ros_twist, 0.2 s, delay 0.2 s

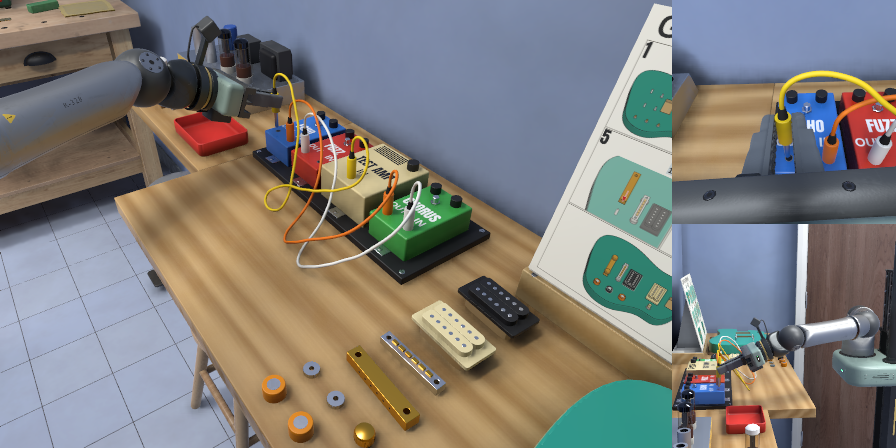R 643 590 114, 92 8 -39, 9 -100 0, 13. Camera 266 -128 458, 46 65 -60, 82 -58 0

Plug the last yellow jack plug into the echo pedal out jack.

twist: {linear: {x: 0.002, y: -0.002, z: -0.033}, angular: {x: 0.00, y: 0.00, z: 0.00}}
gripper: {position: 0.000}
